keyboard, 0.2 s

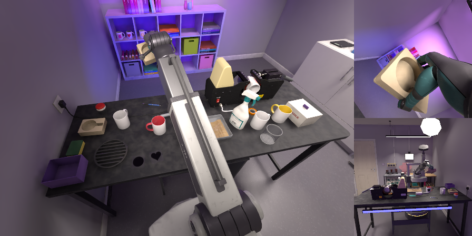R -124 339 781, 4 81 59, -49 -50 72, 93, tips 15 -15 119, 22 108 117, 4 107 121, -12 105 120, -28 100 100. Base. Camera 757, 0 75 67, 100 0 0

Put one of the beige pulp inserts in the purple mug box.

> x1 B 4 39 -0.1
